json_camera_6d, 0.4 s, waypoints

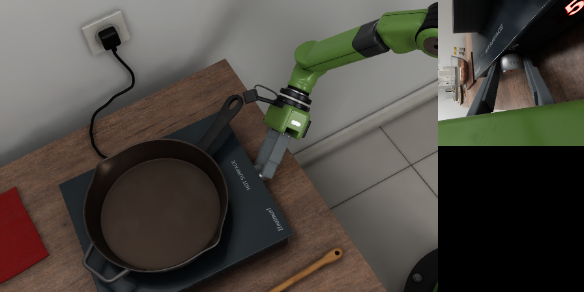R 83 52 1153, -40 91 8, -22 -18 96, 44. Camera 1057, -11 -50 -86
{"arm": {"position": [0.083, 0.052, 1.153], "rotation": [-0.891, -0.361, -0.275, -0.222, -0.183, 0.958], "gripper": 0.044}}

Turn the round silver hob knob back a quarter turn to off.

{"arm": {"position": [0.083, 0.052, 1.153], "rotation": [-0.891, -0.361, -0.276, -0.222, -0.183, 0.958], "gripper": 0.029}}
